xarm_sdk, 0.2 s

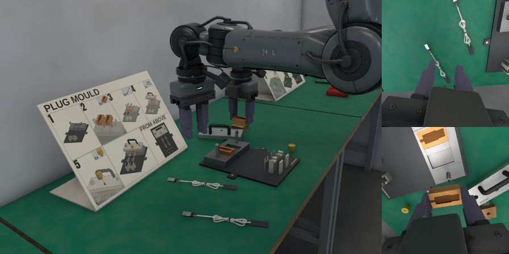R 329 -76 118, 0 -1 -100, 99 -14 0, 52. L 284 241 196, 1 0 -100, -28 -96 0, 35. Base. Camera -152 824 489, 57 -74 -36, -81 -59 -6
right.set_servo_cartesian([328.9, -76.3, 117.6, 179.9, 0.4, 82.0])
right.set_gripper_position(469)
left.set_servo_cartesian([283.6, 241.0, 195.7, 180.0, -0.3, -16.4])
left.set_gripper_position(315)
base.move(0.0, 0.0, 0.0)

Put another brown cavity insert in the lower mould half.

right.set_servo_cartesian([333.9, -35.7, 93.3, 179.9, 0.1, 88.4])
right.set_gripper_position(340)
left.set_servo_cartesian([283.4, 240.9, 195.6, 179.9, -0.3, -16.4])
base.move(0.0, 0.1, 0.0)
